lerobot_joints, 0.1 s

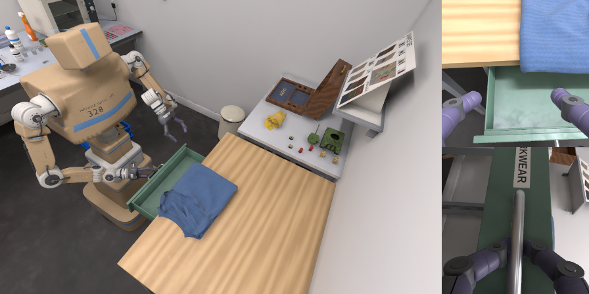R joints 13 24 -75 84 33 10 28, 399 -28 725, 76 65 -5, 3 3 100, 0, tips 0 -5 146, 0 4 145. L joints 42 9 -45 126 2 -114 134, 464 120 940, 72 0 -70, -1 -100 0, 70, tips 0 44 146, 0 -43 147. Torso joints 418. Base. Camera 985 -517 1795, -27 61 -75, 86 50 10
{"right_j1.pos": 13.5, "right_j2.pos": 23.8, "right_j3.pos": -75.0, "right_j4.pos": 84.2, "right_j5.pos": 33.3, "right_j6.pos": 10.2, "right_j7.pos": 27.8, "right_grip.pos": 0, "right_thumb_x.pos": 0.0, "right_thumb_y.pos": -5.2, "right_thumb_z.pos": 146.3, "right_index_x.pos": 0.0, "right_index_y.pos": 4.2, "right_index_z.pos": 145.3, "left_j1.pos": 41.5, "left_j2.pos": 8.6, "left_j3.pos": -45.4, "left_j4.pos": 125.8, "left_j5.pos": 2.3, "left_j6.pos": -114.4, "left_j7.pos": 133.7, "left_grip.pos": 56, "left_thumb_x.pos": 0.0, "left_thumb_y.pos": 44.2, "left_thumb_z.pos": 145.5, "left_index_x.pos": 0.0, "left_index_y.pos": -42.7, "left_index_z.pos": 146.7, "t1.pos": 418.0, "forward.pos": 0.0, "left.pos": 0.0, "turn_left.pos": 0.0}

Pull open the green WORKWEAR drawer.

{"right_j1.pos": 11.0, "right_j2.pos": 25.5, "right_j3.pos": -76.3, "right_j4.pos": 87.3, "right_j5.pos": 34.3, "right_j6.pos": 11.4, "right_j7.pos": 25.7, "right_grip.pos": 0, "right_thumb_x.pos": 0.0, "right_thumb_y.pos": 27.8, "right_thumb_z.pos": 123.2, "right_index_x.pos": 0.0, "right_index_y.pos": -35.7, "right_index_z.pos": 112.9, "left_j1.pos": 41.5, "left_j2.pos": 8.7, "left_j3.pos": -45.4, "left_j4.pos": 125.9, "left_j5.pos": 2.2, "left_j6.pos": -114.4, "left_j7.pos": 133.7, "left_grip.pos": 56, "left_thumb_x.pos": 0.0, "left_thumb_y.pos": 44.1, "left_thumb_z.pos": 145.6, "left_index_x.pos": 0.0, "left_index_y.pos": -42.9, "left_index_z.pos": 146.8, "t1.pos": 418.2, "forward.pos": 0.1, "left.pos": 0.0, "turn_left.pos": 0.0}
